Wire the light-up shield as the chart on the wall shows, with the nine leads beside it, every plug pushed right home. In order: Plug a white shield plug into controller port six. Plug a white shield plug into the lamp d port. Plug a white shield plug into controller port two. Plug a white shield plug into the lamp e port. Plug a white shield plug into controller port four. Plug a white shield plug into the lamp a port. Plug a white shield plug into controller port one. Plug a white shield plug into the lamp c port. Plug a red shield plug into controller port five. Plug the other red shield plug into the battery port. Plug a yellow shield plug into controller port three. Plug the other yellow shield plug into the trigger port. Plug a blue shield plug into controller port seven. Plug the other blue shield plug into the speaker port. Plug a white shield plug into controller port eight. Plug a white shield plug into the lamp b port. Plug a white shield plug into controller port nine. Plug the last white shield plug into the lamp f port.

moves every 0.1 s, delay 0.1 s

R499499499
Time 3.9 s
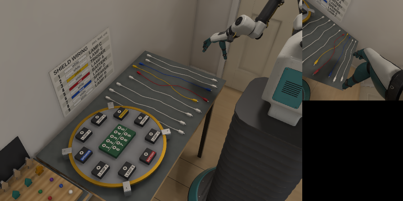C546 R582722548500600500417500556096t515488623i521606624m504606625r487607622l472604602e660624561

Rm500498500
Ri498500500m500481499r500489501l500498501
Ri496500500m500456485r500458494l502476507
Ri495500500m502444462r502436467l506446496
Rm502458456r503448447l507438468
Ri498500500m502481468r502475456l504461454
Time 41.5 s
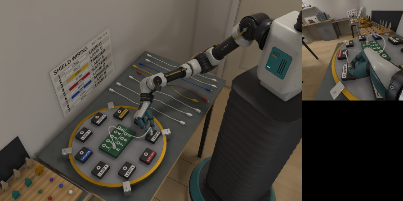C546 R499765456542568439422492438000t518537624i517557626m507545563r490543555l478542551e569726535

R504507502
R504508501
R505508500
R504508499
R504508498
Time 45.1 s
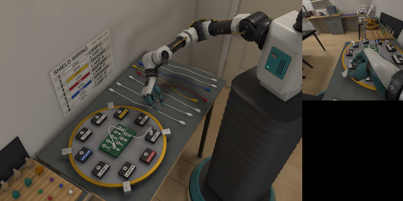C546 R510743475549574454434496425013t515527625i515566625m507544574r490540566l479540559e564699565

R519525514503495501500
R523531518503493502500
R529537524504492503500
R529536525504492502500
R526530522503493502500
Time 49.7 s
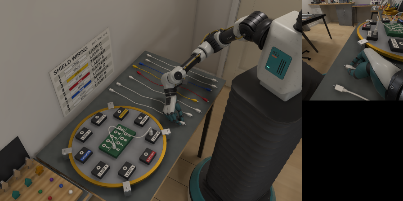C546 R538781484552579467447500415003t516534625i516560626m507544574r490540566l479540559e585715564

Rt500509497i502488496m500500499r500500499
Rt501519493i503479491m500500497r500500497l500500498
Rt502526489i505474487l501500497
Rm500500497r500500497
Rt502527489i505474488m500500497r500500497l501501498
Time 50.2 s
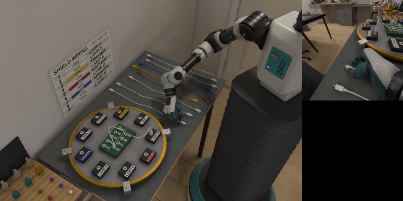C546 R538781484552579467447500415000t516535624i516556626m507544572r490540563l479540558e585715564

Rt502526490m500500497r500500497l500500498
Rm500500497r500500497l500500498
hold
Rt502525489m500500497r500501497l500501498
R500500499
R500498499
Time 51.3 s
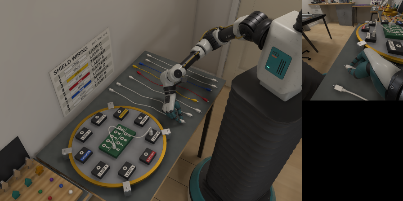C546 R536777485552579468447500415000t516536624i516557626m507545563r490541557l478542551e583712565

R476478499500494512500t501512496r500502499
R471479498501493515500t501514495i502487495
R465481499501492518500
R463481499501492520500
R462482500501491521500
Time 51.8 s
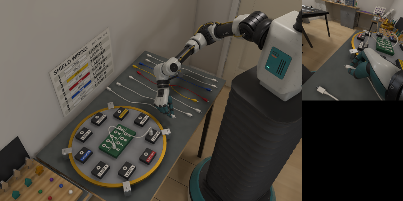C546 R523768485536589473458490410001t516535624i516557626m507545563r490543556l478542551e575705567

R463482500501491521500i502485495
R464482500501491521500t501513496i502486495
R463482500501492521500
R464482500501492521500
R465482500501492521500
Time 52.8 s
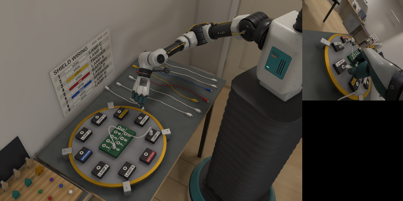C546 R486753486477595479495477403001t516535624i516557626m507545563r490543556l478542551e564703562

R467482498502493521500
R467483498501493522500
R468482497501493522500
R470482497501494521500
R471482497502495521500
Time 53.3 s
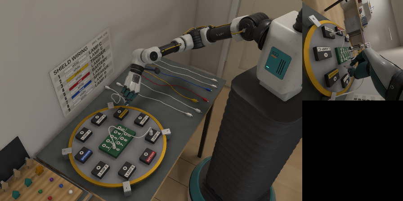C546 R470744486449582476514481403001t516535624i516557626m507545563r490543556l478542551e560705557

R475484497502495518500
R480486497502496515500
R486490498501497511500
R492493499501499507500
R497496499500500504500
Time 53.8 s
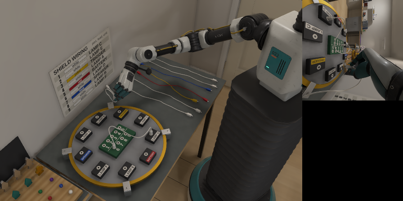C546 R459738485432568474524488404001t516535624i516557626m507545563r490543556l478542551e557707552

hold
R501498499
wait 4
R502498500
hold
hold
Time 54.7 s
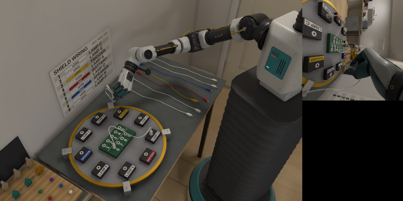C546 R458738485430567475524489404001t516535624i516557626m507545563r490543556l478542551e557707552

hold
B501500502
Rt502513496i502487496 B505501512
B512504529
B520507545
B523508552
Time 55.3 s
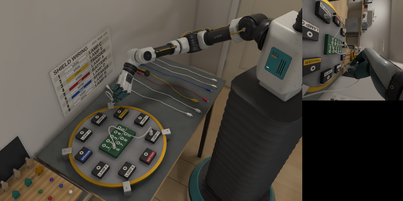C546 R457737478431566472528488405001t516535624i516557626m507545563r490543556l478542551e552707547

B522507549
B515505535
hold
hold
hold
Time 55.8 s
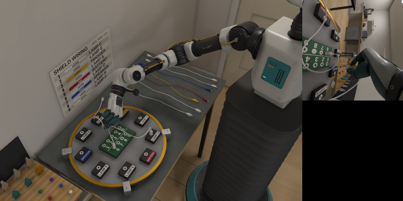C546 R451738443436567463541489409001t516535624i516557626m507545563r490543556l478542551e538707528

R502497501500499500500
hold
hold
hold
hold
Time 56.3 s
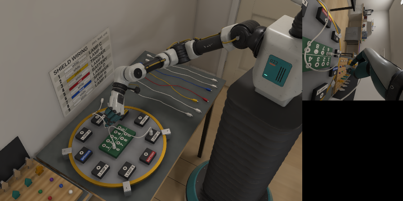C546 R452738446436567463541489410001t516535624i516557626m507545563r490543556l478542551e538707528

hold
R500496503500500501500
R498495505501500502500
R497495506502499503500
R498496506503498505500
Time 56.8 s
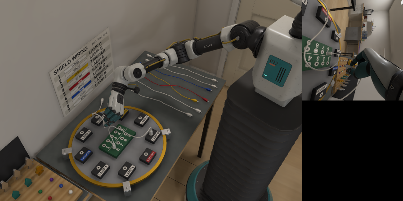C546 R451737446435566463541490409001t516535624i516557626m507545563r490543556l478542551e537706529

R500501504503497507500
R502508502503496508500
R505521498502496506500
R506530495501497504500
R506536494500498503500
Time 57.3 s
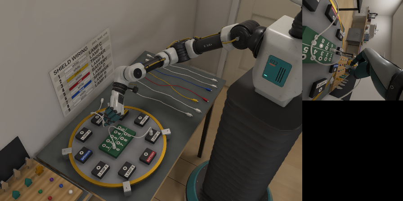C546 R451740448431562462546498411001t516535624i516557626m507545563r490543556l478542551e538706530

R504535496
R503530498
R502523499t500513496i503485494
R502514499
R501507500
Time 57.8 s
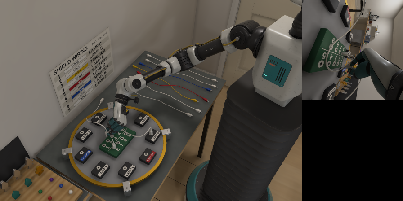C546 R452755446430560461548499412001t516535624i516557626m507545563r490543556l478542551e542714524

hold
hold
hold
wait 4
R502500499
R502501499499500499500
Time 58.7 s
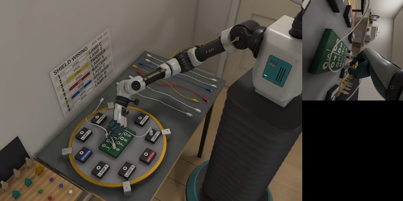C546 R452758447430560461548499412001t516535625i517556626m507545563r490543556l478542551e542715523

R502504498498500499500
R501505498497500499500
R501506498497500499500
R501506499
R501505499
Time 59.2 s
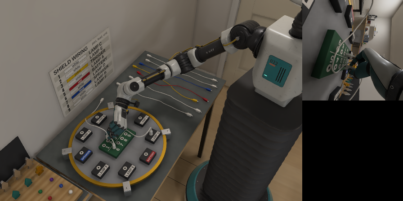C546 R452760446431560459548495412001t516535625i517556626m507545563r490543556l478542551e542715522

R501505500
R501504500
R500504501t501516495i502483494
R500504501t502518494i503481493
R500504501t503520493i504478491
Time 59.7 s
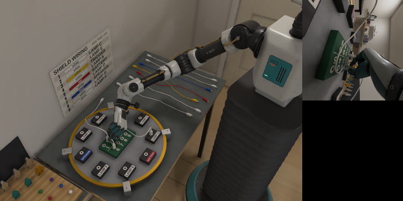C546 R452762446431559458548494412000t514536624i516557626m507545563r490543556l478542551e542716520

Rt504522492i504475489
Rt505524490i503472487
Rt506525489i506471486
hold
hold
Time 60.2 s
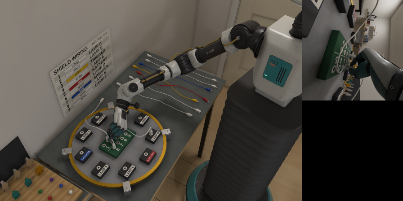C546 R452763446431559458548494412000t512537624i516557626m507545563r490543556l478542551e542716520

R500503501
R500504502
R499505502
R498507502
R497507501
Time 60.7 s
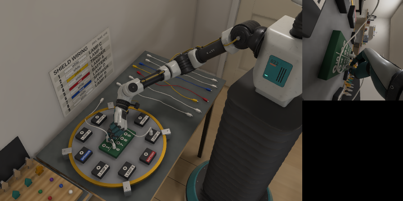C546 R452763446431559458548494413000t512537624i516557626m507545563r490543556l478542551e542716520

R497508501
R499508500
R500508500
R501508501
R502508502
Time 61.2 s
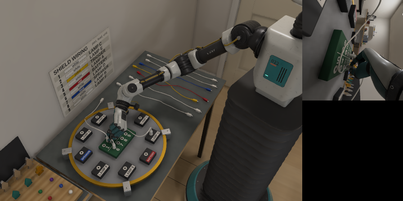C546 R452764446431559458548494413000t511538623i516558626m507545563r490543556l478542551e542716519

R501508503
R500507504
R499507504
R498505504
R497505503
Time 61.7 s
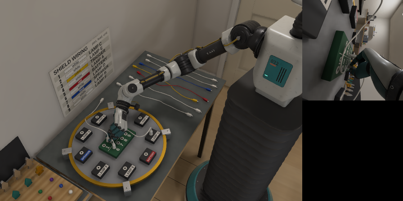C546 R452765446431559458548494413000t511538623i516558626m507545563r490543556l478542551e542716520

R497506502
R497506500
R498506500
R499506501
R500506501
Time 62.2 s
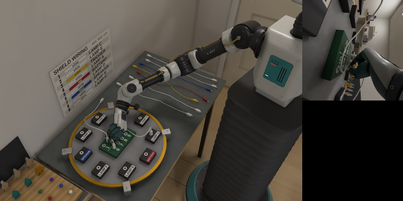C546 R452765446431559458548494413000t511538623i516558626m507545563r490543556l478542551e542716519

hold
hold
R501503501t506524491i505471487
R502500500t506516494i504479491m500500502r500499502l500499501
Rt504502499i501495497m500499504r500498506l500499503
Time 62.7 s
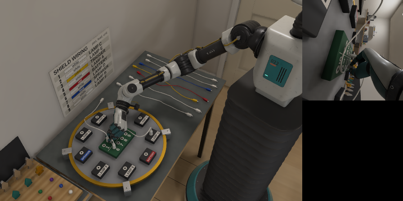C546 R452765446431559458548494413000t511537624i516558627m507545563r490543556l478542551e542717519

R501500500t503493501i498506499m499499509r500499506l501498506
Rt502492501i498508499m499500508r500498508
R502499500t502491501i498508500m500500507l500499503
Rt501496500m500499503l500500502
R502497499i499504500m500500501l500500502
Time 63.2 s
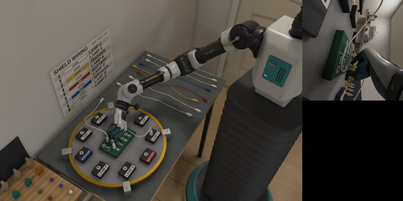C546 R452765447431560459548494412011t515528625i515565625m506544573r490540565l478539557e542717520

R502496500t500501500m500500501
R503495501i500501499
R505491504l501500501
R508487505
R510480506i500499501
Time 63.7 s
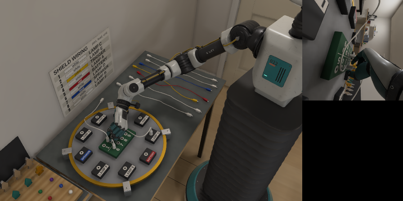C546 R453763447431560459548494412012t515529625i515567624m506544574r490540566l479539559e543716521

R511473506i500498501
R510465506
R509458504
R507451502
R505448500500501500500
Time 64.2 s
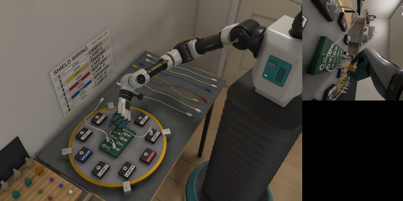C546 R457749450431560459548495412011t515529625i515565625m506544574r490540566l479539559e543708533

R501449501500502499500
R498456503501503498500
R494465507502506497500
R490476511503510496500
R485488516503514494500
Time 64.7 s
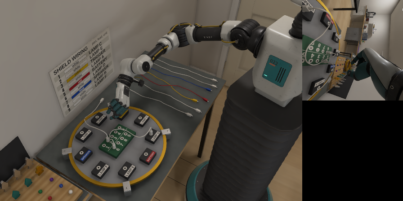C546 R456729453431562464542495410011t515529625i515565625m506544574r490540566l479539559e538691543

R483497520504517493500t500499500i500501500
R483503523504519493500
R484505524504521493500
R487506525504521494500
R490507525504521494500
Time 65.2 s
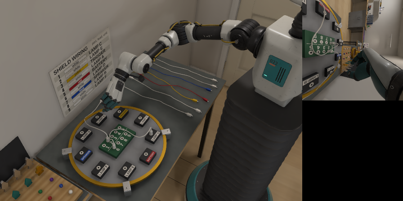C546 R448730464431572488515497401012t515528625i515566625m506544574r490540566l479539559e537689544

R492508526504521494500
R494509526504521495500
R496510527504521496500
R497510527504521496500t500499500i500501500
R498509527504522497500
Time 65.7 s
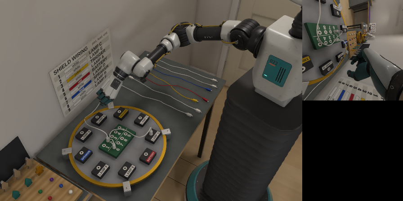C546 R445735477438577514481503402012t515528625i515566625m506544574r490540566l479539559e539691545

R499508527503522497500
R500508528503522498500
R501508529503522498500
R501508529503522499500
R502507529503522499500
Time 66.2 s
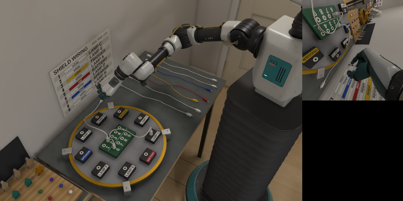C546 R445739492451579538449509415014t515527625i515566625m506544574r490540566l479539559e541694545

R502506529503521499500
R503506530502522499500
R503506531502522499500
R504506532502522500500
R504505532502522500500
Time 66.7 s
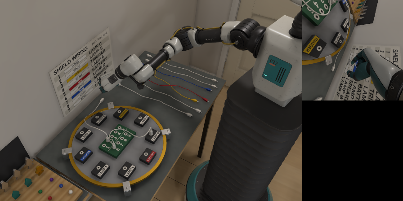C546 R446743507469578554423513438014t515527625i515566625m506544574r490540566l479539559e543697544

R505506533502522500500
R506506531502521501500
R507506530502521501500
R507504526502518501500
R506503522502515501500
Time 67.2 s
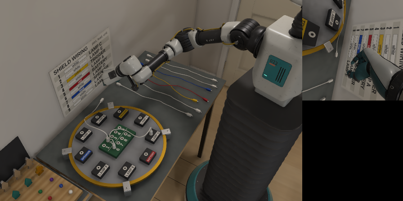C546 R449747522489576564406513468014t515527625i515566625m506544574r490540566l479539559e544699544

R505501515502510500500
R504501509501507500500
hold
R502499501
hold
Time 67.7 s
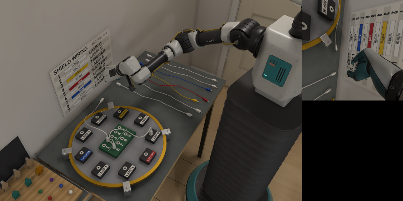C546 R451748527497576565403513481014t515527625i515566625m506544574r490540566l479539559e544700543

hold
hold
B502501500
B509502500
B518505499
R499498497501500500500 B528508499
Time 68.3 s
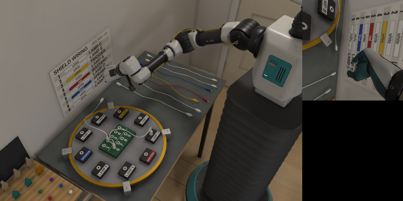C546 R451748527497576565403513480014t515527625i515566625m506544574r490540566l479539559e543700542

R498499495 B537510499
B544512499
B547513498
B550514498
B550514498
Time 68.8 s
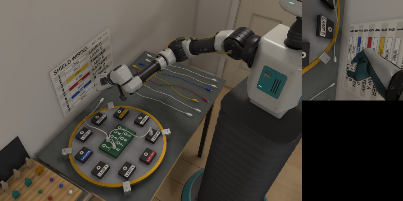C546 R441748510497575566403513481014t515527625i515566625m506544574r490540566l479539559e534701525

B547513498
B542512498
B536510499
B528508499
B518505499
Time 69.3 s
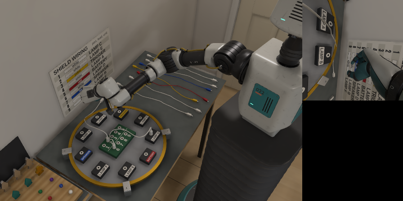C546 R429748491498575566403513482014t515527625i515566625m506544574r490540566l479539559e523700506

B508502500
hold
hold
hold
hold
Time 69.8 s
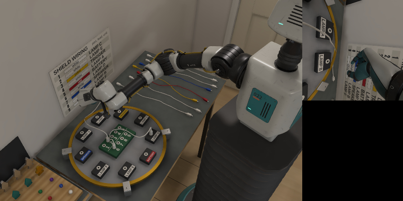C546 R427748488498575566403513482014t515527625i515566625m506544574r490540566l479539559e520700502

hold
hold
hold
hold
R501498502500501500500
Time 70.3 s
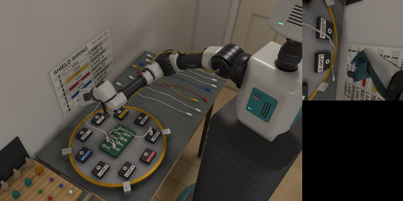C546 R427748487498575566403513482014t515527625i515566625m506544574r490540566l479539559e520700502

R501498505500503500500
R500499511499507500500
R500500517499510500500
R500503525498514500500
R502506530499517501500
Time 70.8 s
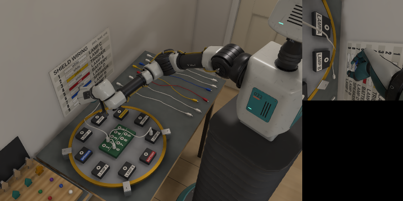C546 R427748491503576565401513489014t515527625i515566625m506544574r490540566l479539559e519700502

R505510533499519502500
R508513534500520503500
R508515534500519504500
R507517534501518505500
R505520531502515506500
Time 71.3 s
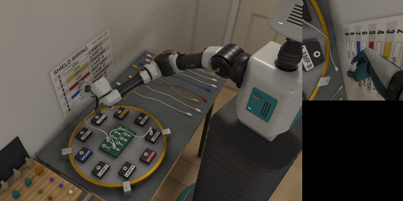C546 R429753506519577561402510518014t515527625i515566625m506544574r490540566l479539559e519701501

R503522527503512506500
R502522520503508505500
R501519513503505504500
R501513506
R501507502
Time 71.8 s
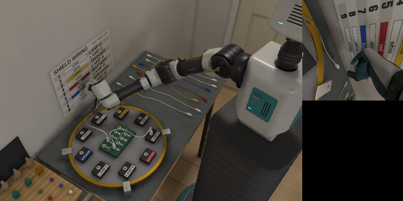C546 R430764518524577559407502536014t515527625i515566625m506544574r490540566l479539559e520708495

R501502500
hold
hold
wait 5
R502500500
R502503501
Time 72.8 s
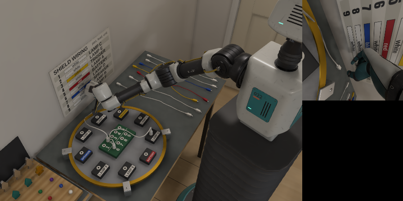C546 R430766518523577560407500536014t515527625i515566625m506544574r490540566l479539559e520710493

R503509502500501500500
R503513503
R504516504
R504516504501500501500
R503512503
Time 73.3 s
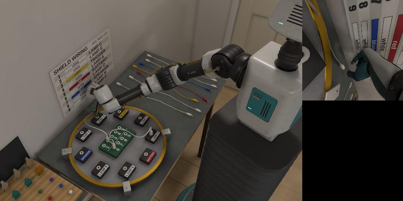C546 R431772520524577560407500537014t515527625i515566625m506544574r490540566l479539559e520712490

R503508501
R501502500
hold
hold
hold
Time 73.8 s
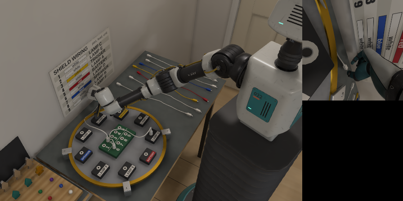C546 R431776521523576560407499537014t515527625i515566625m506544574r490540566l479539559e521714487

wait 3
R502500500
R502502500
R502506500499501500500
R501508499
R501509499
R501508498500499500500
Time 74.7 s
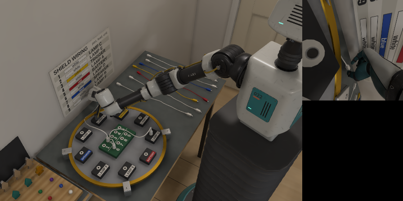C546 R432779521524577559407500538014t515527625i515566625m506544574r490540566l479539559e520715485

R502505499
R502502499
hold
hold
Rt500506500i500495500
hold
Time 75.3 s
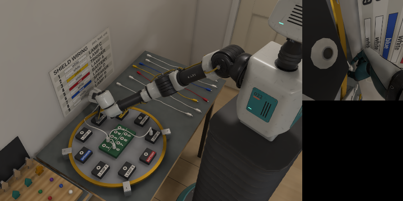C546 R431781521523577559407500537013t515527625i515566625m506544574r490540566l479539559e519716483

Rt500506500i500494500
Rt501506500i501494500
Rt501505500i501493500
Rt500505500i501493500
Rt500506499i501492499
